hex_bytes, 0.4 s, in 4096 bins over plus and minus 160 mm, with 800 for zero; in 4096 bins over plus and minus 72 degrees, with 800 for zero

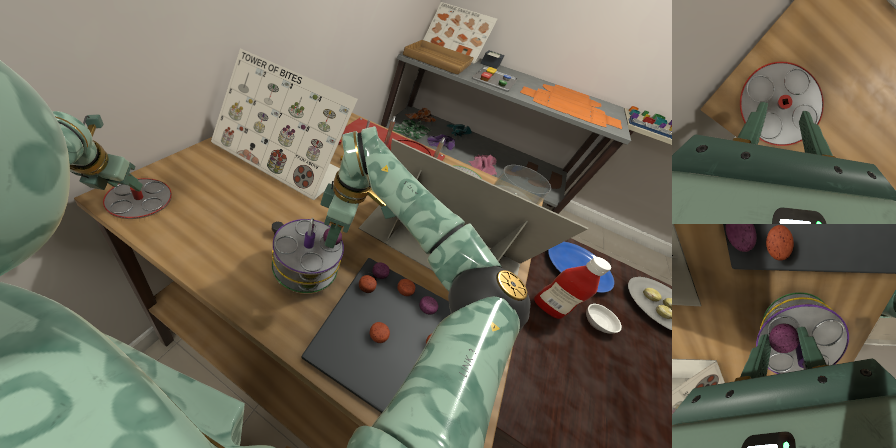R 75 484 455, -9 100 2, -27 -1 -96, 39. L -424 538 597, 5 86 50, 99 1 -10, 46. Base. Camera 605, 11 70 71, 99 -16 0

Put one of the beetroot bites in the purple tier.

8017FB89D800800800A95800800800800800800954800800800
